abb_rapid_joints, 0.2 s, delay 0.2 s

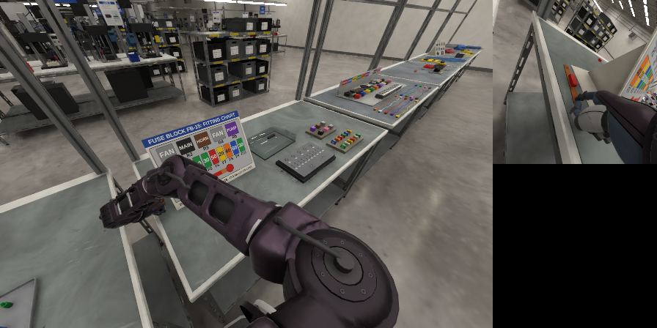R joints 85 4 -129 57 73 -73 125, 601 -95 6, -1 -1 -100, 50 -86 1, 0, tips 28 65 79, 26 99 99, 4 34 54, -8 32 49, -19 31 45. Torso joints 758. Base. Head -49 41. Camera 107 -65 587, 50 -56 -66, -75 -66 0
MoveAbsJ [85.4,3.9,-129.1,56.9,73.1,-73.1,124.5], vmax, fine, tool0;
g_MoveTo 0.0;
Set_thumb [27.9,65.5,79.2];
Set_index [25.7,98.6,99.0];
Set_middle [4.3,33.6,53.7];
Set_ring [-8.4,31.6,49.4];
Set_little [-18.7,31.3,45.5];
Set_torso [757.7];
Set_base [0.0,0.0,0.0];
Set_head [-48.7,41.2];

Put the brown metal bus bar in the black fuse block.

MoveAbsJ [89.0,7.9,-130.5,74.4,71.6,-74.3,136.8], vmax, fine, tool0;
Set_thumb [28.2,65.2,79.7];
Set_index [23.8,87.5,103.2];
Set_middle [4.8,33.3,53.3];
Set_ring [-8.4,30.9,49.8];
Set_little [-18.6,31.3,45.4];
Set_torso [759.2];
Set_base [-0.1,-0.1,0.0];
